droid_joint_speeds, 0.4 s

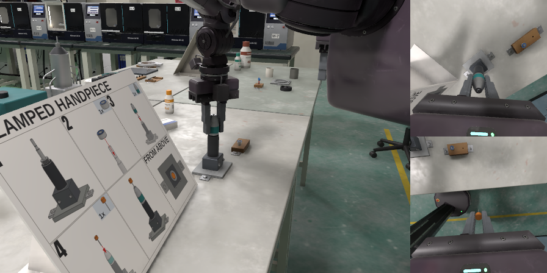R joints 134 56 -124 127 -80 21 122, 384 -237 217, -1 0 -100, 56 -83 0, 14. L joints 103 28 -111 106 -73 7 157, 445 89 112, 0 0 -100, -18 -98 0, 26. Torso joints 780. Base. Camera -209 601 395, 75 -56 -34, -60 -80 1

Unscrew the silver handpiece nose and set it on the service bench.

[0.00, 0.00, 0.00, 0.00, 0.00, 0.00, -0.01, 1.00, 0.00, -0.01, 0.00, -0.01, 0.00, 0.00, 0.03, 0.63, 0.000, 0.000, 0.000, 0.000]
